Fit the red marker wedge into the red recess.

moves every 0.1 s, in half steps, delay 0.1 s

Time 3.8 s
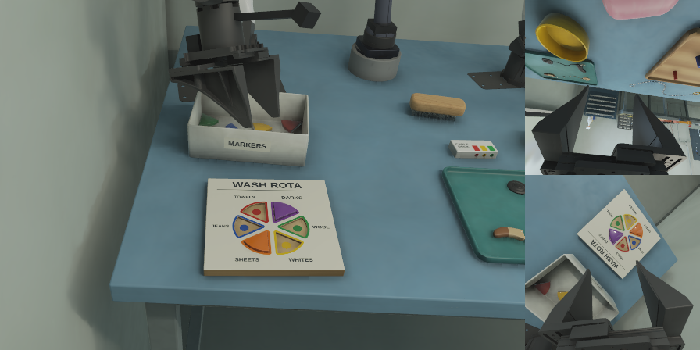C539 R507593393518588457450470419075 L658594427494578438599497487075

hold
R505494505495484503500
R515482516486456505460
R523476526477428509460
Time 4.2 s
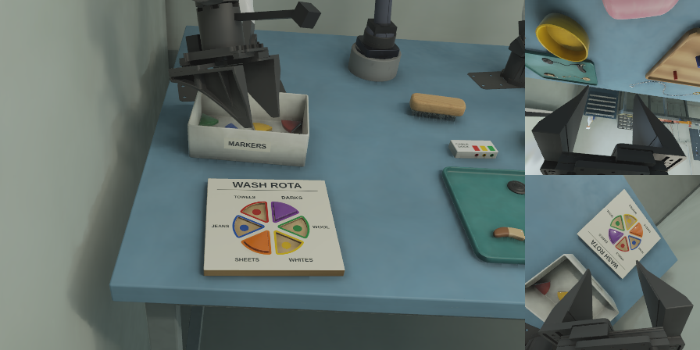C539 R507593393518588457450470419075 L658594427494578438599497487075

R526470535470404511460
R529468542466388514465
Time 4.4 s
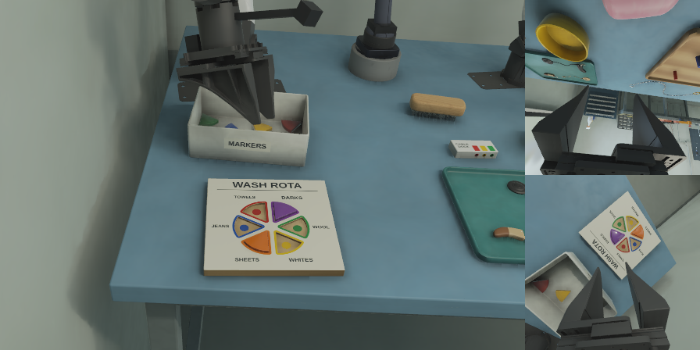C539 R508593393520588457457468416035 L658594427494578438599497487075

R530464544461380517500
R530468546458374519500
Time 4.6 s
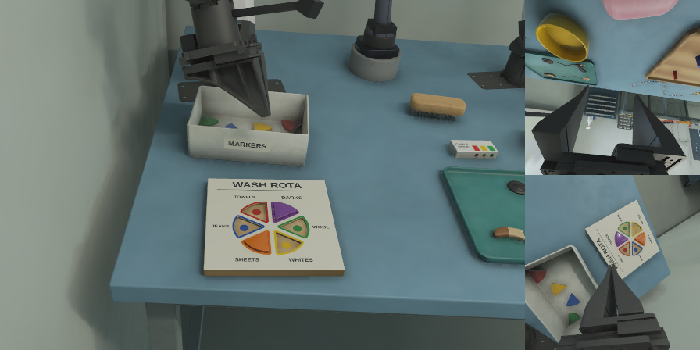C539 R509592396525586456474462411000 L658594427494578438599497487075

R529472552456374520500
R526476556454374520500
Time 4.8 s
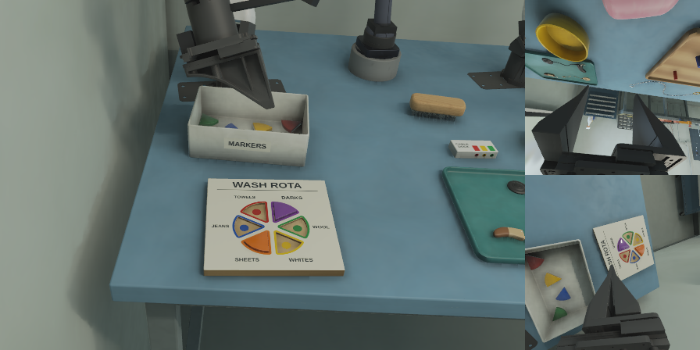C539 R510590398532584457496455411000 L658594427494578438599497487075

R523480557455374518500
R523484557455376518500
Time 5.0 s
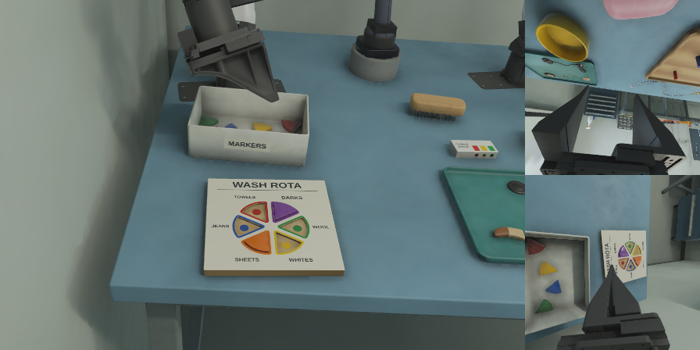C539 R512589400539582459520449417000 L658594427494578438599497487075

R522490555455378516500
R520494552455378514500
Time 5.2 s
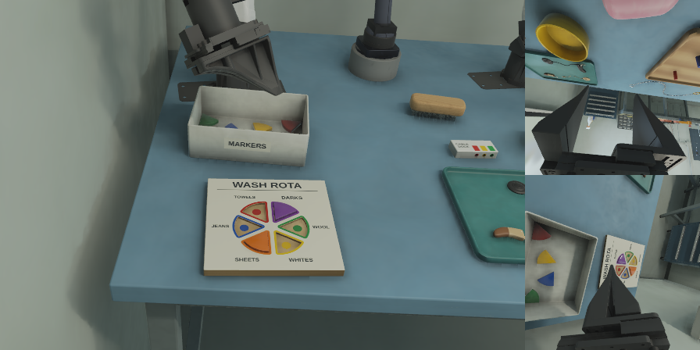C539 R513588404545581462542444429000 L658594427494578438599497487075

R520498552455380514500
R519502550456380512500
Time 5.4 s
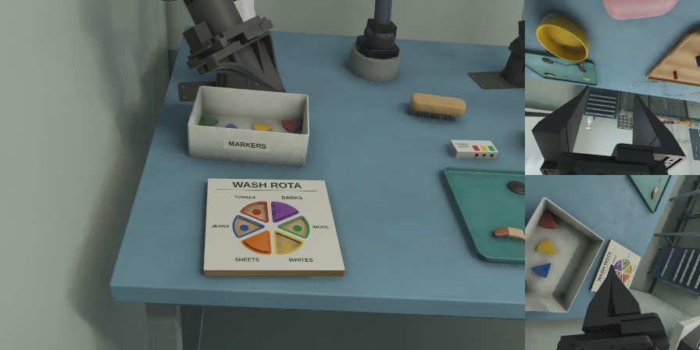C539 R514588407550580467559440445000 L658594427494578438599497487075

R517504547454382510500
R513508546454382510500
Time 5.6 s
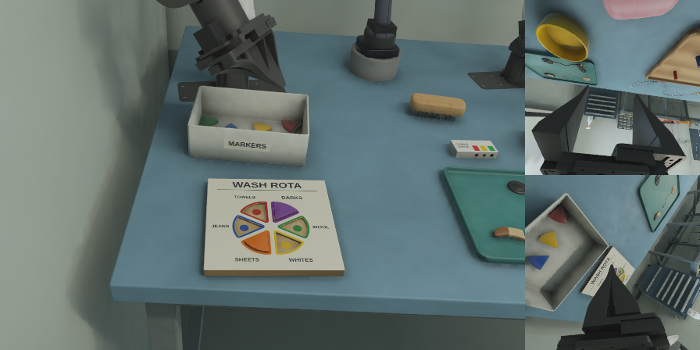C539 R515588410555579473572439466000 L658594427494578438599497487075

R512512542455384508500
R509516539455384508500
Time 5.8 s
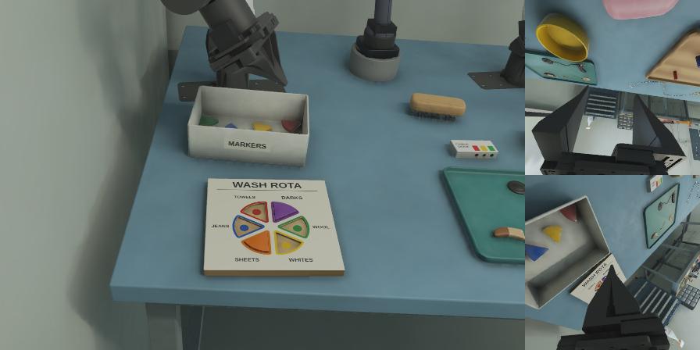C539 R516589413558579480579439488000 L658594427494578438599497487075

R505520538457384508500
R501526537458384511500
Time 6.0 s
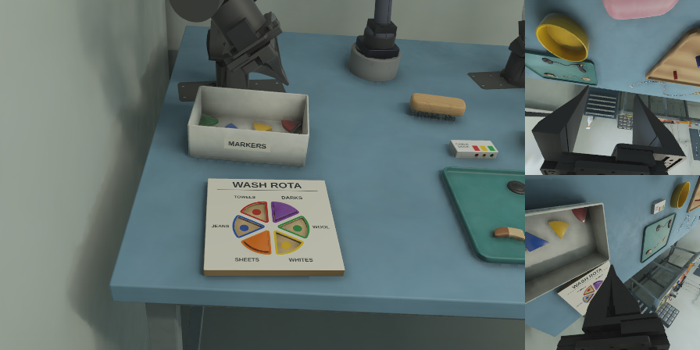C539 R517590415560579487580441512000 L658594427494578438599497487075

R497530536458384511500
R495536538460384511500
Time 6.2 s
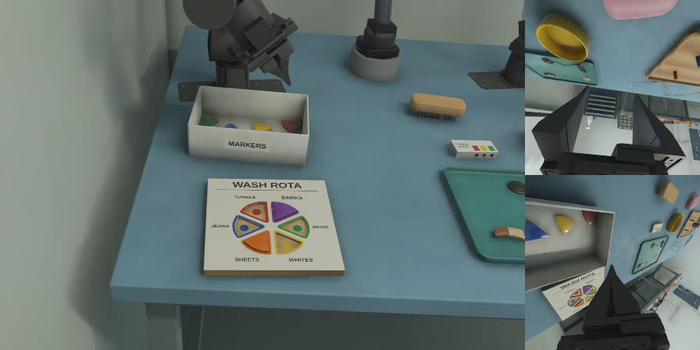C539 R518592418561579495576444534000 L658594427494578438599497487075

R490540541462384513500
R490540541462386513500
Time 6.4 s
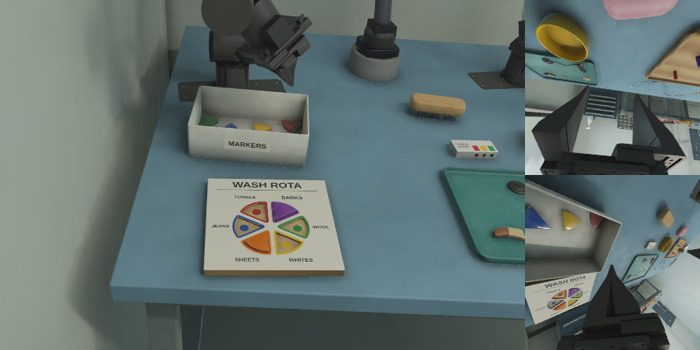C539 R519594420560580503566449556000 L658594427494578438599497487075

R490538541462390513500
R492534541467404510500
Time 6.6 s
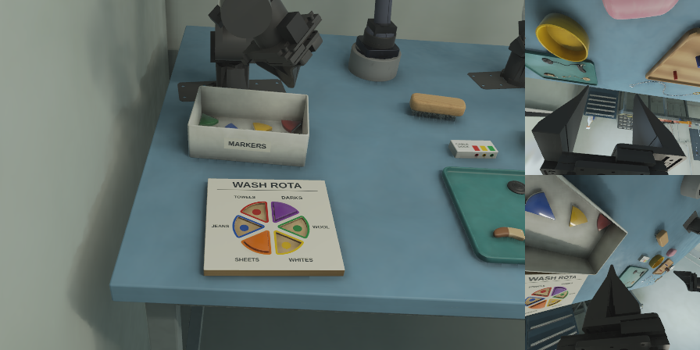C539 R519595422556582509552457574000 L658594427494578438599497487075

R493526537473422508500
R493516527478444505500
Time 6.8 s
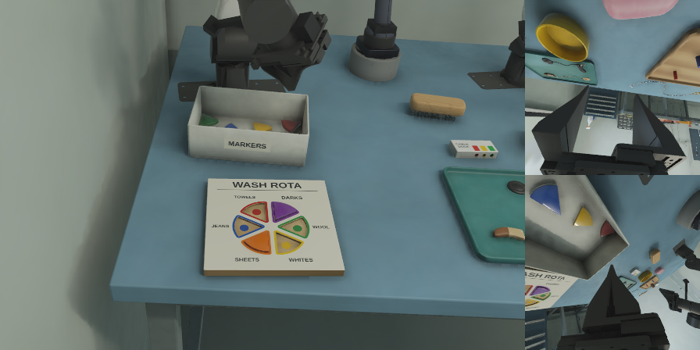C539 R519598425552584516535463586000 L658594427494578438599497487075

R493510521
hold
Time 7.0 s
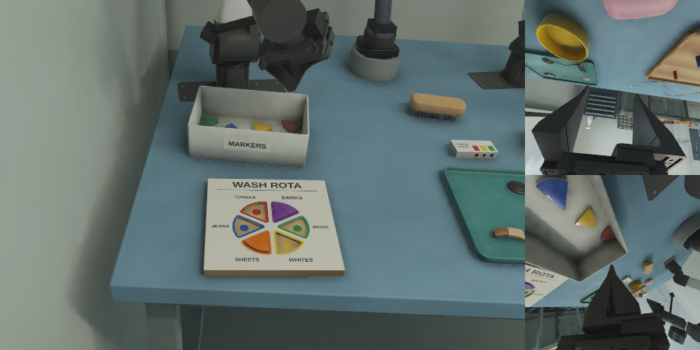C539 R520599427549586518521468592000 L658594427494578438599497487075

R493506511497488503500
hold
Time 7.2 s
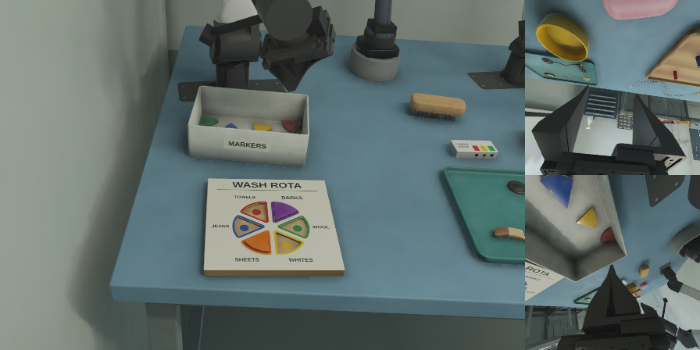C539 R519599427547586519516471594000 L658594427494578438599497487075

hold
R506534510508500502500
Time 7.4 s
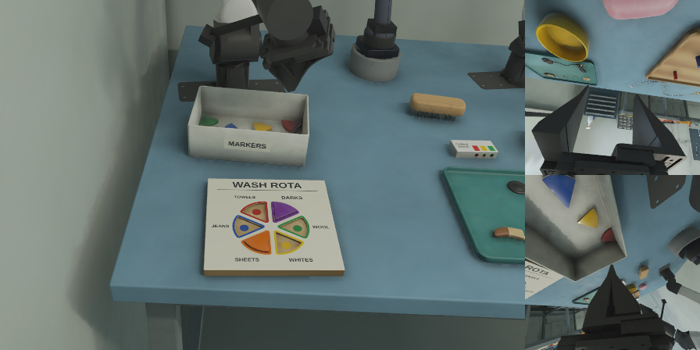C539 R519599427547586519515472595000 L658594427494578438599497487075

R516562510514506501500
R522586520522506501500
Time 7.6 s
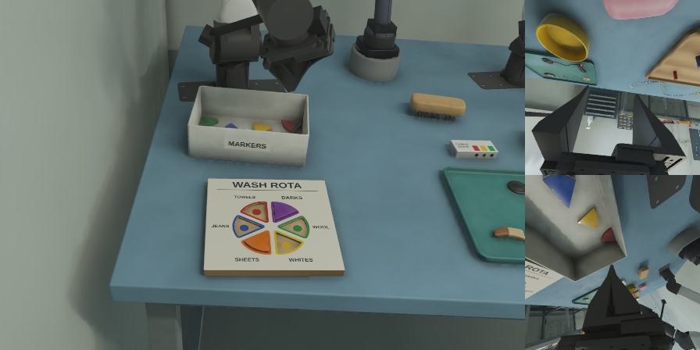C539 R519599427547586519514472595000 L658594427494578438599497487075

R524600528527508500500
R518588529523506499500
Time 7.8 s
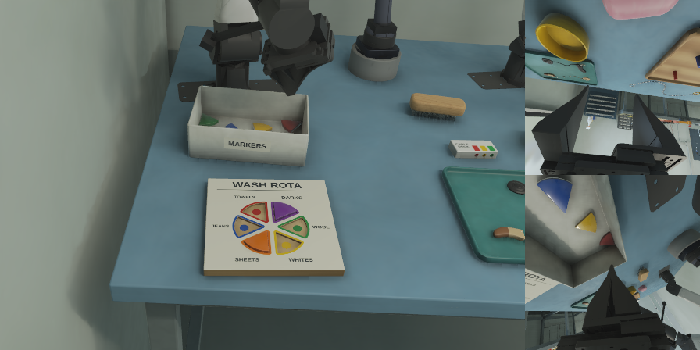C539 R520604429546586522515468594000 L658594427494578438599497487075

R512568528517504498500
R508546518
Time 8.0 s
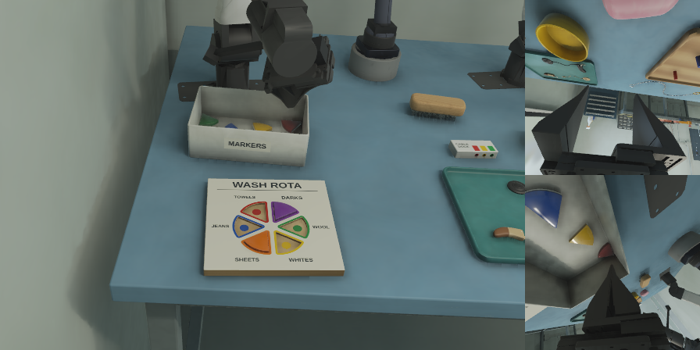C539 R521610432545585528516461591000 L658594427494578438599497487075

hold
R507516506
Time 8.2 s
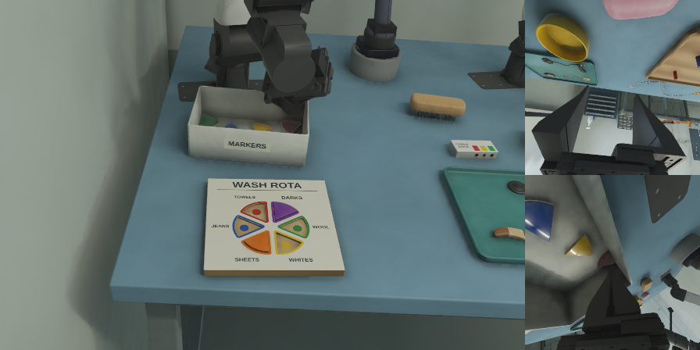C539 R521614433545584530517459589000 L658594427494578438599497487075

hold
hold
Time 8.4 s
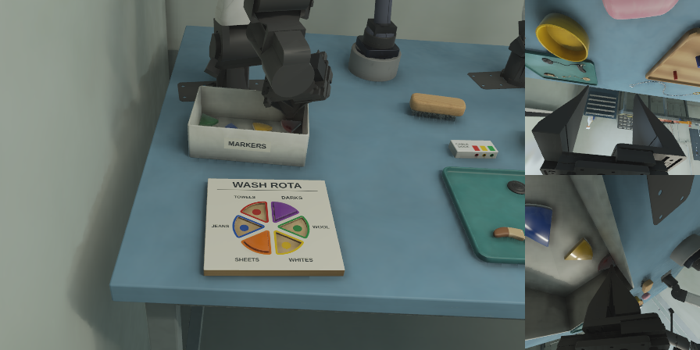C539 R521615433545584530517459589000 L658594427494578438599497487075

hold
R511506505499502498500
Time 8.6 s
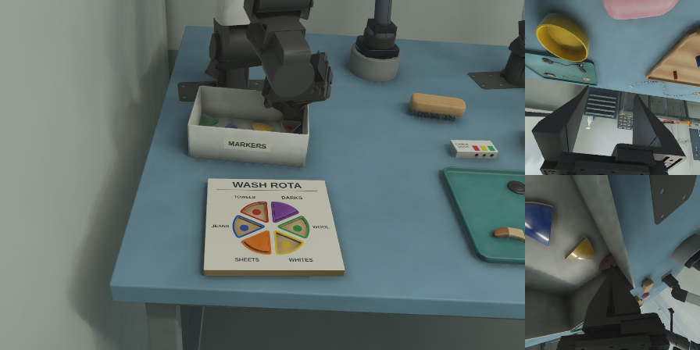C539 R521615433546584530517459590000 L658594427494578438599497487075

R515508506497502495500
R514514510500502498500
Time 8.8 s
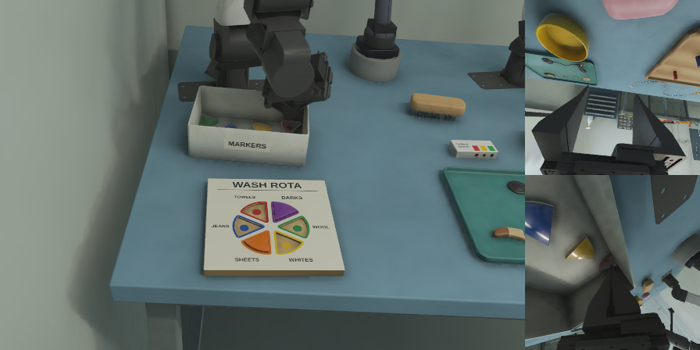C539 R521616433546584529517459590000 L658594427494578438599497487075

R509520513502502500500
R498524500495500505500
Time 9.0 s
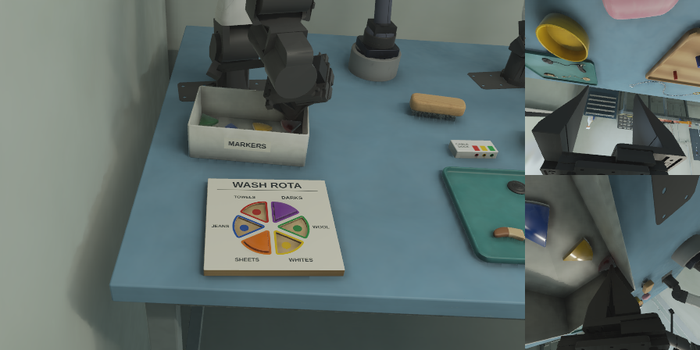C539 R522616433546584530517459590000 L658594427494578438599497487075

R485524484485498513500
R480520471475498517500
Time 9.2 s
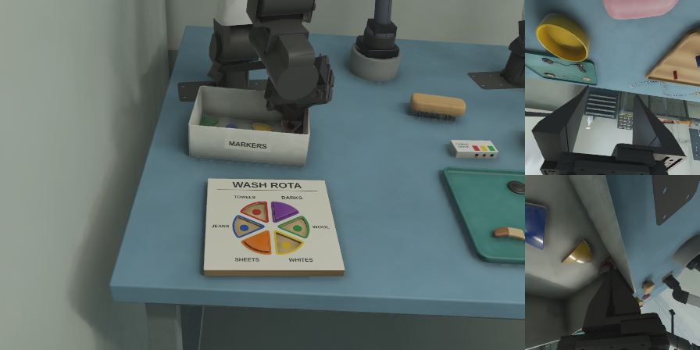C539 R522617434545584529517459590000 L658594427494578438599497487075

R475516459465500525500
R467514449456500530500
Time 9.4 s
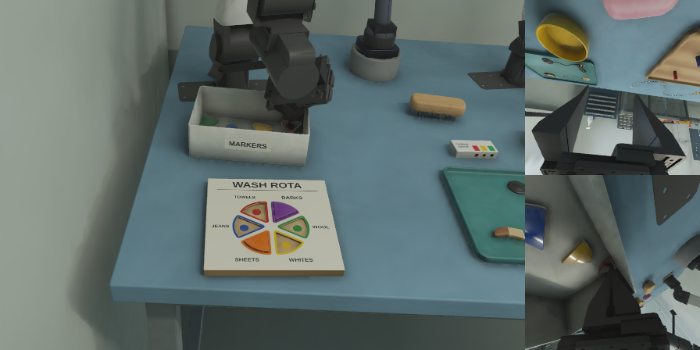C539 R522617433545585528518461590000 L658594427494578438599497487075

R461512441448502537513
R455512440443502540500
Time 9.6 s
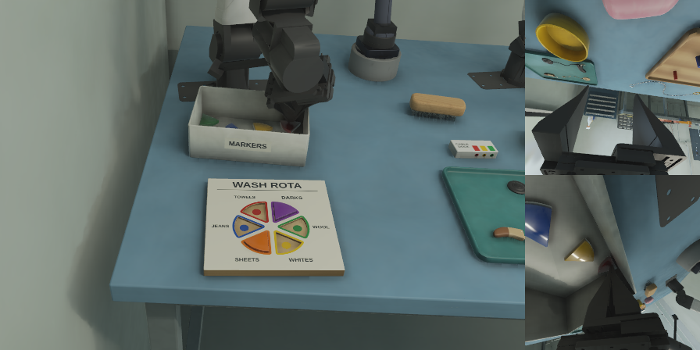C539 R521617432541588523519467593000 L658594427494578438599497487075

R452516443441500541528
R456516463450498535500
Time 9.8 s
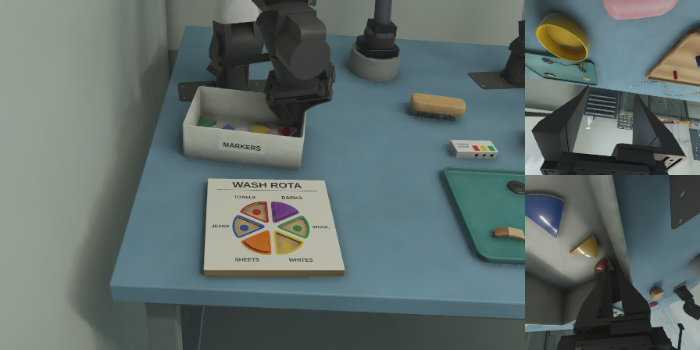C539 R520617429536592513520479596023 L658594427494578438599497487075

R461520484464498530500
R466518496
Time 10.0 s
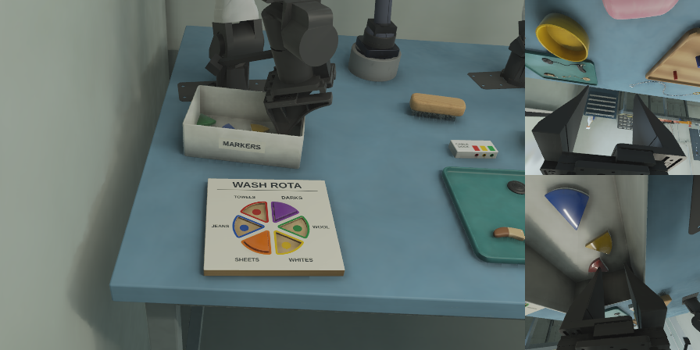C539 R518617426530595502519492598038 L658594427494578438599497487075

R473512500488502518500
R485498503496498509500
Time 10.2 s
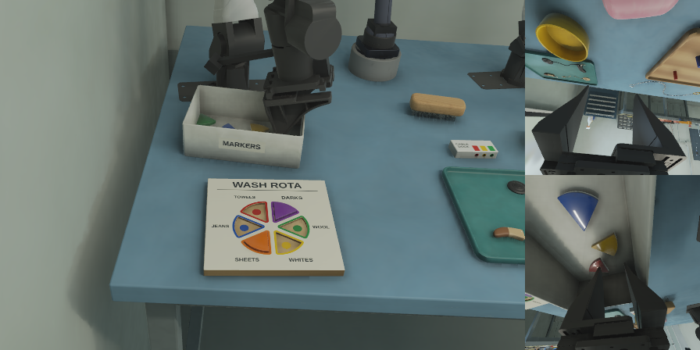C539 R517617425527596496518499598038 L658594427494578438599497487075

R495484503499494504500
R502476500500492500500
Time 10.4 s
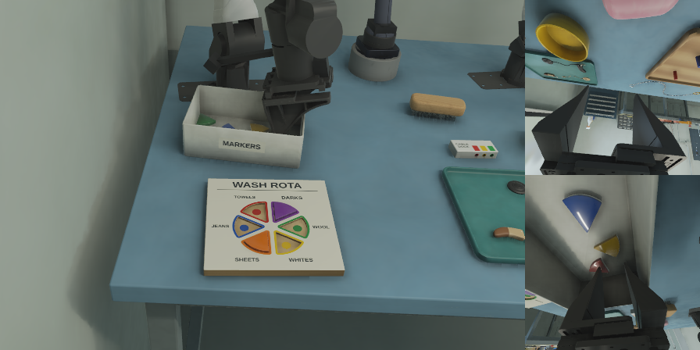C539 R516617424525597495518501598038 L658594427494578438599497487075

R505472495500488498500
R507474481500482498500
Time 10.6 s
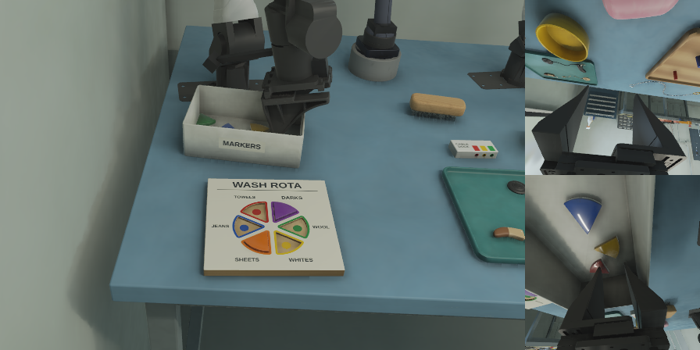C539 R516617425525597496518500598038 L658594427494578438599497487075

R506482468502476499503
R505490464504478501500
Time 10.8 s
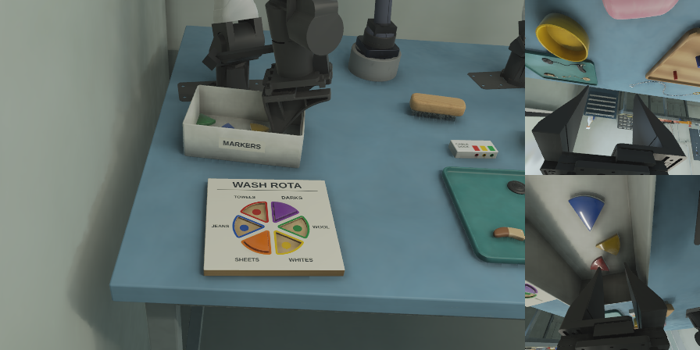C539 R516615424525597496515500599039 L658594427494578438599497487075

R500496465506482501500
hold
